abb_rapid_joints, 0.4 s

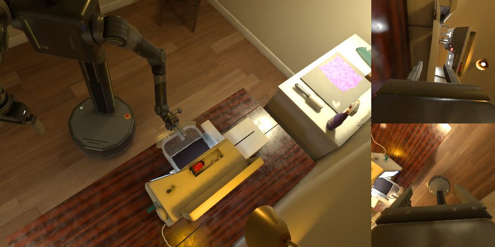R joints 120 -8 6 -152 116 -146, 595 95 637, 0 0 -100, 0 -100 0, 110. L joints -28 29 76 77 47 -121, 286 619 102, 71 70 0, 0 0 100, 55. Torso joints 821. Camera 873 527 1371, -47 7 -88, -13 98 14
T_ROB_R: MoveAbsJ [120.1,-8.4,6.1,-152.4,116.0,-145.6], vmax, fine, tool0;
T_ROB_R: g_MoveTo 110.0;
T_ROB_L: MoveAbsJ [-28.0,29.2,76.4,76.7,46.7,-121.1], vmax, fine, tool0;
T_ROB_L: g_MoveTo 54.6;
Set_torso [821.0];

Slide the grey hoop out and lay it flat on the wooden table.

T_ROB_R: MoveAbsJ [119.8,-8.4,6.6,-152.5,116.3,-145.4], vmax, fine, tool0;
T_ROB_L: MoveAbsJ [-28.1,29.3,76.6,76.8,46.7,-120.8], vmax, fine, tool0;
T_ROB_L: g_MoveTo 14.7;
